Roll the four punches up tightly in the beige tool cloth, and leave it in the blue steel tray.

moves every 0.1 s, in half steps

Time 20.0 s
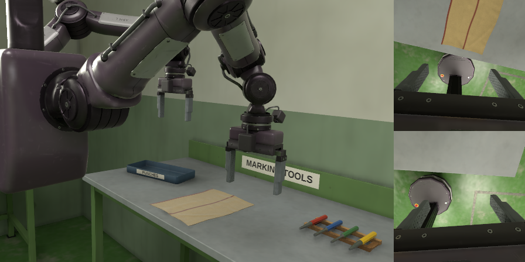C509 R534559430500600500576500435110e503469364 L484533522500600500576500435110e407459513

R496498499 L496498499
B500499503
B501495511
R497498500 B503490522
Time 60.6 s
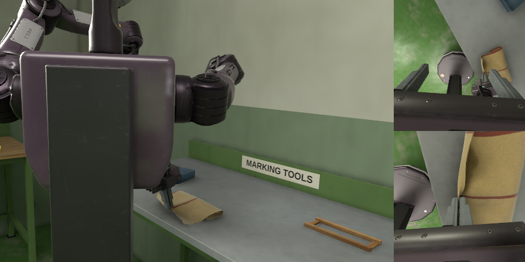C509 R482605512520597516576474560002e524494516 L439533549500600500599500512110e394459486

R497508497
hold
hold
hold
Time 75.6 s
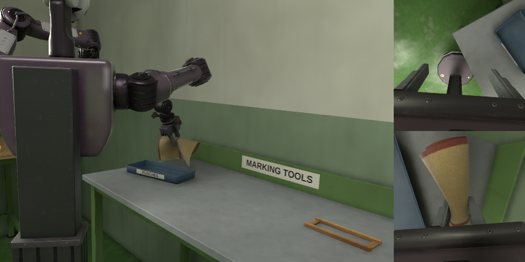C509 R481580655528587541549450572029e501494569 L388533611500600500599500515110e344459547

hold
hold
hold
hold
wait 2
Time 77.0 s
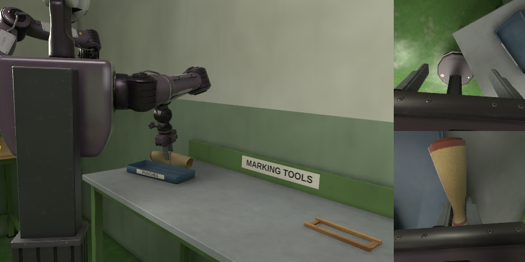C509 R471596642512598518554479581020e501502571 L387533611500600500599500515110e344459547

R459512436472500520490e489502508
R461520438469500520481e483502511
R472518455476500516500
hold
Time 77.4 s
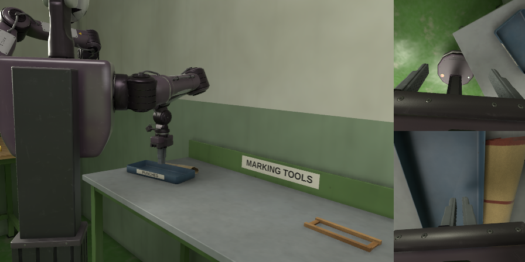C509 R464599631500600500556500583010e500503572 L387533611500600500599500515110e344460547

R497500494
hold
R499496496500500500540
R499486499500500500540
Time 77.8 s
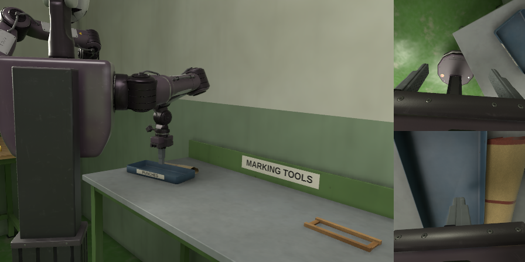C509 R464599631499600499556502583000e500503572 L388533611500600500599500515110e344459547

R499474499500500500540
R500458497500500500540
R499442496501500499540
R499446496501500499538
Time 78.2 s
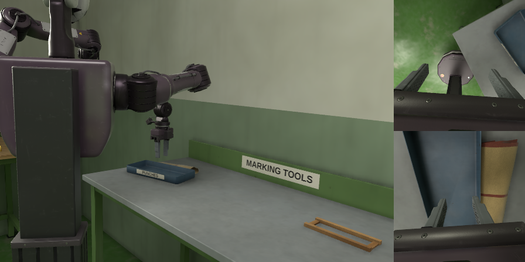C509 R464589631499600500556501583053e501500570 L388533611500600500599500515110e344459547

R499462496
R499478499
hold
hold
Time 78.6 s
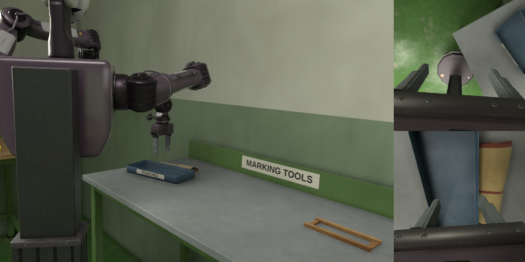C509 R464586631499600499556501583070e502498570 L387533611500600500599500515110e344460547

hold
hold
B501501496
B504505486
B508509475
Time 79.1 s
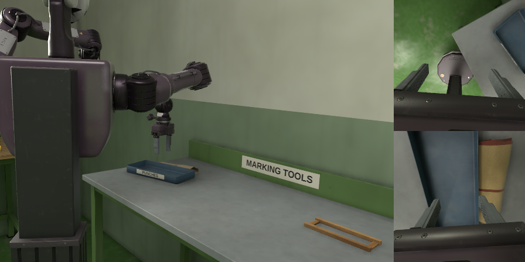C509 R466586630499600499557501582070e502498568 L389533611500600500599500513110e344459548

B512512464
B516515455
B519518446
B521520438
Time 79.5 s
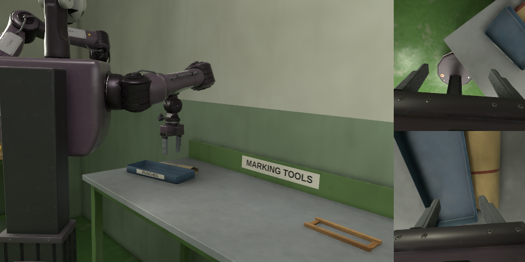C509 R478586627499600499568501573070e505498561 L399533619500600500600500500110e346460562

R499498496 B523521432
B525522428
B526524425
B526524424
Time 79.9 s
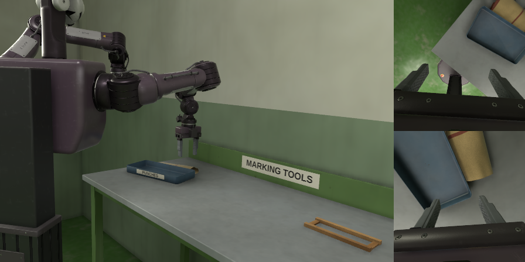C509 R497586617499600500582501557070e509498546 L418533626500600500597500477110e354460583

B526524424
B526523426
B524522430
B522520436
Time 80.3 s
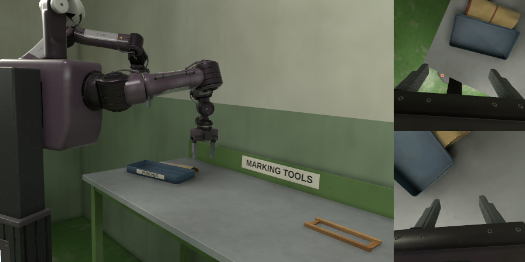C509 R513586603499600500593501537070e509498531 L438533630500600500590500456110e366460602

B519519442
B516516450
B513513460
B510510471
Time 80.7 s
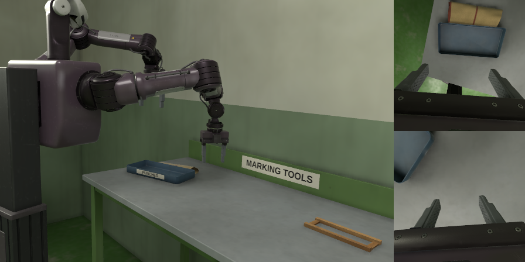C509 R522586591499600500598501521070e507498521 L453533630500600500582500442110e377459613

B506507481
hold
hold
hold
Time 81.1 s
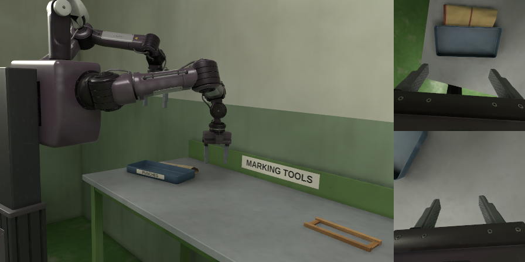C509 R524586589499600500598501518070e506498519 L456533630500600500580500440110e379459616

hold
hold
hold
R494498506500496500500 L496506504501506499460
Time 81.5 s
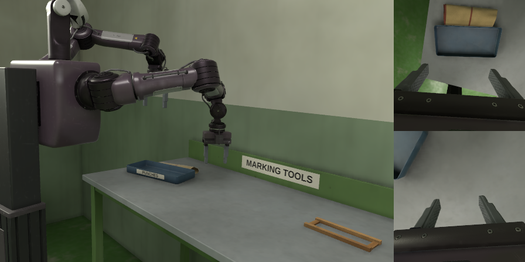C509 R524586588499600500598501518070e506498519 L456533629500600500580500440110e379460616

R491498511501492501500e496494518 L496516510500514497500
R487500521504488501500e493488524 L496528518499524496500
R486500531504484501500e491490531 L494538528500532494500
R483502534504482501500 L494542531503534494500
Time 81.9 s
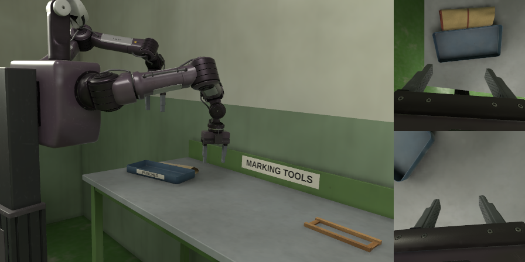C509 R522586593498600502596502527070e505496523 L456539633502600500568498427088e377462620

R483502534504482501500 L496542530503534494500
R484502532506482503500 L497542528500536494500
R483500534506480503500 L497542528500536494500
R483502534504480501500 L496542530501536493500
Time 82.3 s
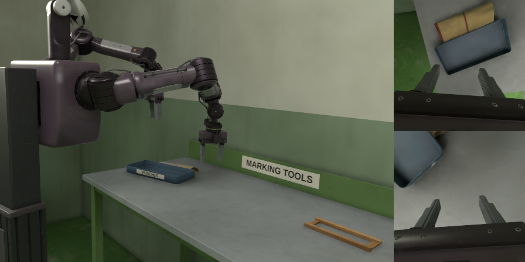C509 R519587600496600505592502539070e504496528 L456548640506600500548497413070e376465625

R483502534504482501500 L494542528501536493500
R483500534504482501500 L494542528501536493500
R482500532504482504500 L496542530501536493500e504532524
R483502531504482504500 L497542528500536494500e506540528
